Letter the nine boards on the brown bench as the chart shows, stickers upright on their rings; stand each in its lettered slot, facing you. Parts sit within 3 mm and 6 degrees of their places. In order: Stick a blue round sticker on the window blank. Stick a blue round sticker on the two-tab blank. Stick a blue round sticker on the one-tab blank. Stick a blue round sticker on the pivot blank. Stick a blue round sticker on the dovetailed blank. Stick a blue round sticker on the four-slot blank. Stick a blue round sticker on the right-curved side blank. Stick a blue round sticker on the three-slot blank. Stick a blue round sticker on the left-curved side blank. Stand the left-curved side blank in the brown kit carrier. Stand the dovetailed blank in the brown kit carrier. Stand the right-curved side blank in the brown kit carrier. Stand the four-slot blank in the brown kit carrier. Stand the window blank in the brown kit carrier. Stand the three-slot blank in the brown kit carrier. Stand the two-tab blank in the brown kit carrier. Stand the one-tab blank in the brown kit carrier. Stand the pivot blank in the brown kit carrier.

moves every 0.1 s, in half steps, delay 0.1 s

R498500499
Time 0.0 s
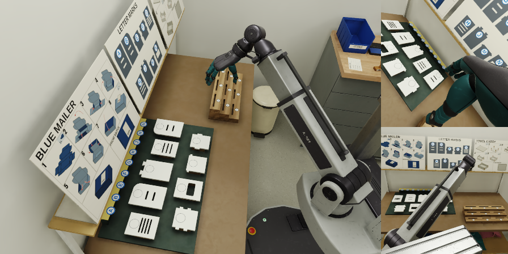C549 R536701489500600499402500482093t515490622i521603619m504605623r487605619l472601598e575662479

hold
Ri501500500r500493502l500498501
Ri502500500m501500500r500464501l501481507
Rm502500500r501442485l504457503
Rm502500500r503441464l509441481
Ri501500500r504464463l509454467
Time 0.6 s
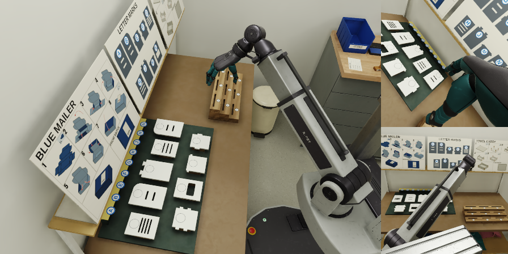C549 R536701489500600499402500482093t515490622i523603619m505605623r487568620l473580605e576662479

Rr502486474
Rl503494489
Rr501499495l501499498
Rl501499498 B499503500
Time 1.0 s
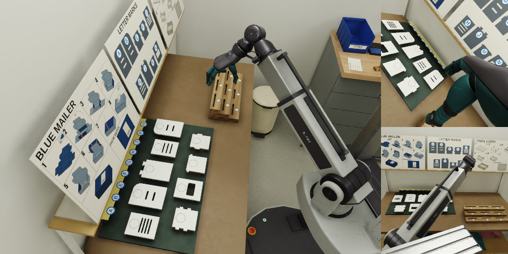C549 R536701489500600499402500482093t515490622i524603619m506605623r491532581l481533574e576662479

Rr500499497 B496512500
Rl501500498 B492524500
R501496491 B488535500
Rl501500499 B485543500
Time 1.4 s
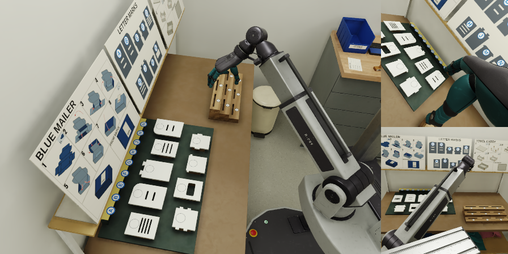C549 R540701482500600499402500482093t515490622i524603619m506605623r491531579l481532571e580662470

B483548500
B483550501
B484549501
B485544500
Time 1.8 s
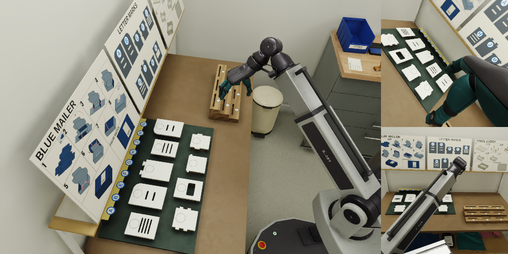C549 R549700465500600499402500482093t515490622i524603619m506605623r491531578l481532571e588662456

B487537500
B491527500
B496514500
hold
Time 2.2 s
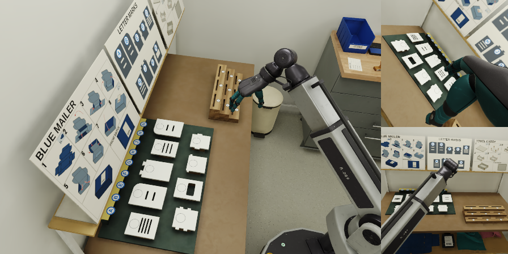C549 R558700450500600500402500482093t515490622i524603619m506605623r491531578l482532571e596662442

hold
hold
hold
hold
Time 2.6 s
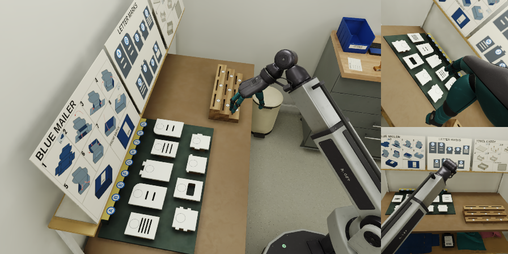C549 R557701450500600499402500482093t515490622i524603619m506605623r491531578l482532571e597662441

hold
R473518510491514504500
R448538520480528509500
R425556527474536512500
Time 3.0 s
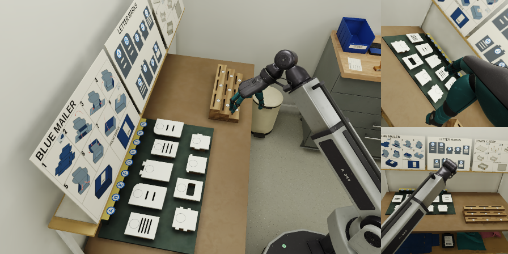C549 R554703451498600495401498489093t515490622i524603619m506605623r491531578l482532571e594666443

R409564531472538516500
R400568533471540517500
R399570532472542516500
R397572531472544516500
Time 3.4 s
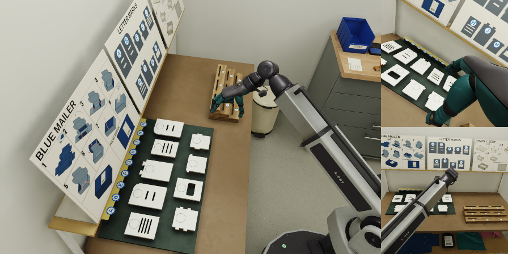C549 R535717457484596476402489519093t515490622i524603619m506605623r491531578l482532571e583682449

R397574531471544517500
R399574532471544517500
R400576533472544516500
R401578532472544516500
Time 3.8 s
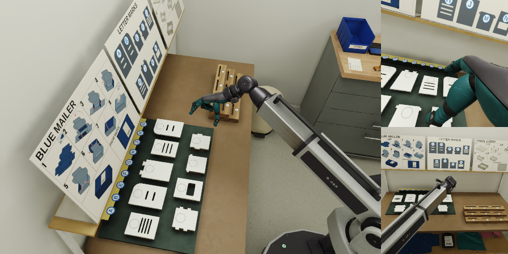C549 R513732464465586464415487551093t515490622i524603619m506605623r491531578l482532571e570700453

R403580533471544517500
R403580533471542517500
R407578535470542515500
R409576531470544515500
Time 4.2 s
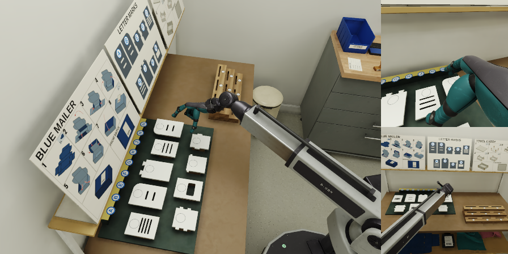C549 R491749471444572459436493576093t515490622i524603619m506605623r491531578l482532571e555719454

R412572529472544516500
R414564523472544516500
R418556520473542514500
R430540511476536513500
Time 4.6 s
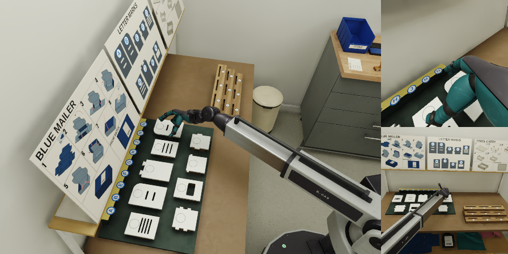C549 R475761477427559464459505591093t515490622i524603619m506605623r491531578l482532571e543731454

R445524502480530509500
R469512497490518505500
R488504497
hold
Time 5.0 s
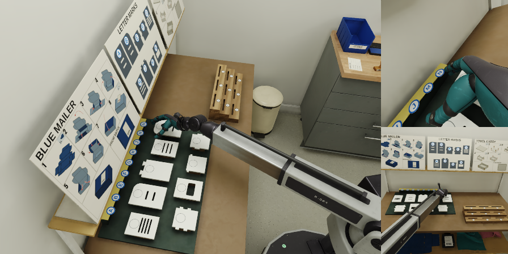C549 R463767479417549473478516596093t515490622i524603619m506605623r491531578l482532571e532738450

hold
R488508500499502502500
R477516503
R473520502501502503500
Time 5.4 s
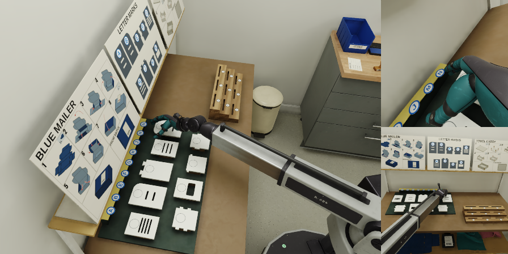C549 R461769479416548473479517596093t515490622i524603619m506605623r491531578l482532571e530740450

R478516501501502503500
R488508500501500503500
hold
hold
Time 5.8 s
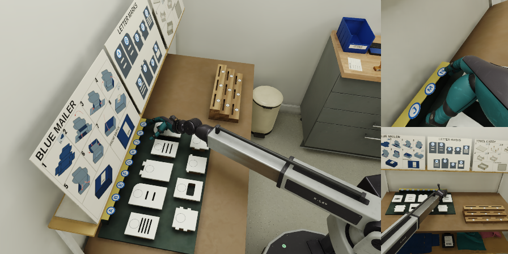C549 R458771479415547474479516597093t515490622i524603619m506605623r491531578l482532571e527743450

R499500497
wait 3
R498500496
hold
hold
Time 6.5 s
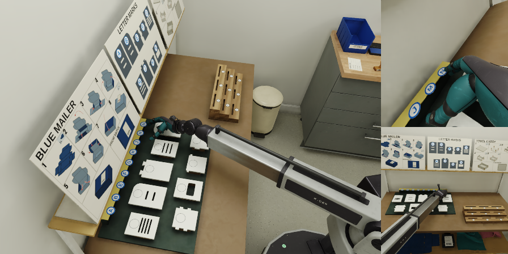C549 R457771479415546474479516596093t515490622i524603619m506605623r491531578l482532571e527743450

hold
R494500499500500504500
R492502498499500509500
R495500497499500513500
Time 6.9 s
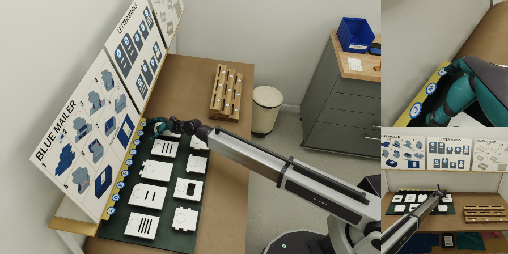C549 R457771479414544474478515596093t515490622i524603619m506605623r491531578l482532571e527744450

R500496500499500513500
R502490501
R500486500501500503500
R499480497
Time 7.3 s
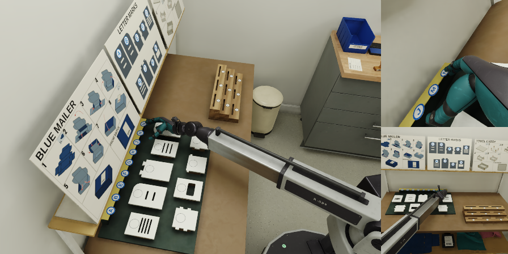C549 R457770479411538474478514596093t515490622i524603619m506605623r491531578l482532571e528746450

R501476494
R513476475499500497500
R527480451501500494500
R541490420501500491500
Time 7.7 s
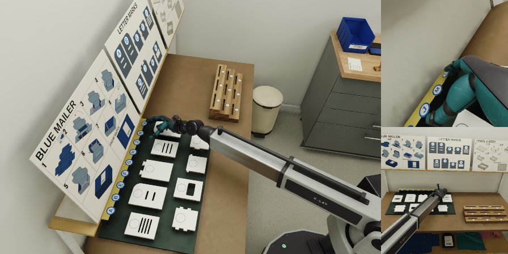C549 R460765474412540474478514596093t515490622i524603619m506605623r491531578l482532571e531741445

R548498398502500489500
R551504388502502489500
R550508386500500488500
R552508384501500487500
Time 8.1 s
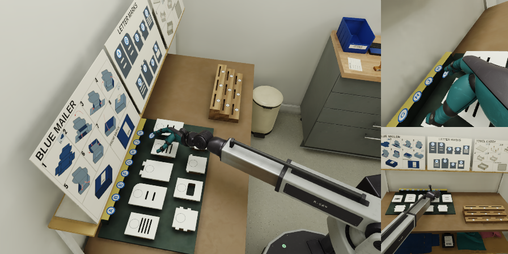C549 R471766451415547475480515597093t515490622i524603619m506605623r491531578l482532571e542738424

R552506384502500485500
R552504384500500484500
R550500386500500484500
R552496384500500484500
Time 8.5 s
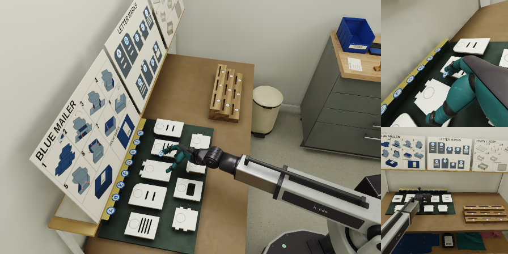C549 R481766430420555476482516597093t515490622i524603619m506605623r491531578l482532571e549735406

R550496386502500485500
R544496396501500487500
R539498409500500488500
R531500425499498490500
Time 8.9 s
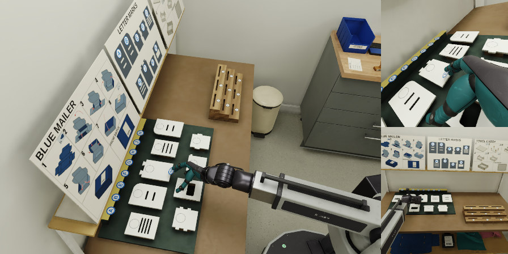C549 R494765405426564478485516598093t515490622i524603619m506605623r491531578l482532571e561730381

R524504437500498493500
R517512452501500494500
R511518467500500493500
R501516482500500484500
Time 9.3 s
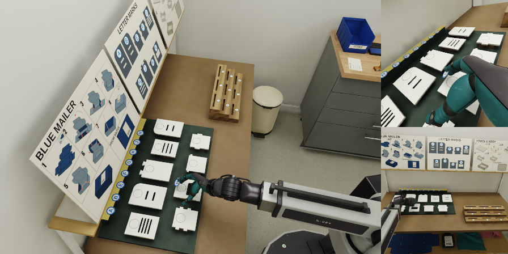C549 R498767395429567479486516598093t515490622i524603619m506605623r491531578l482532571e564730373

R494512494503500472500
R492510498505502454500
R495510497507502441500
R497510498507502439500
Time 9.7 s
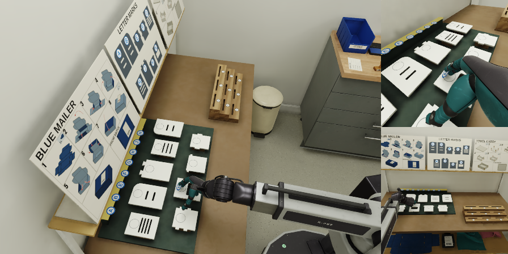C549 R499771394452586482492516598093t515490622i524603619m506605623r491531578l482532571e552724370

R496510500506502443500
R497508501505500465500
R498504499501500487500
R500500500
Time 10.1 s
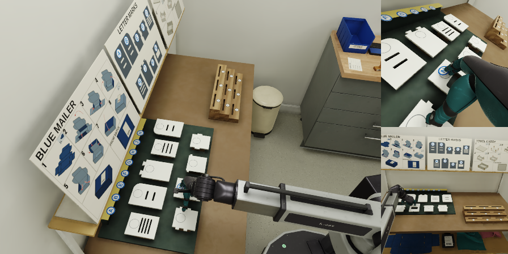C549 R499772394476596485497514599093t515490622i524603619m506605623r491531578l482532571e540721369

hold
hold
hold
hold
R499502502
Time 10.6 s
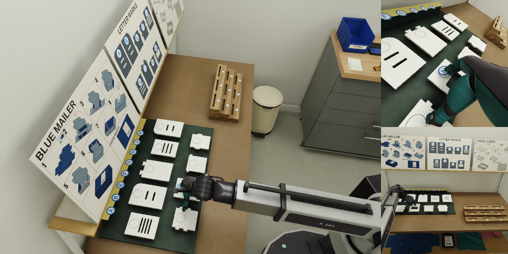C549 R499772394477596485497515599093t515490622i524603619m506605623r491531578l482532571e540721369

hold
hold
hold
R498508499503498476500
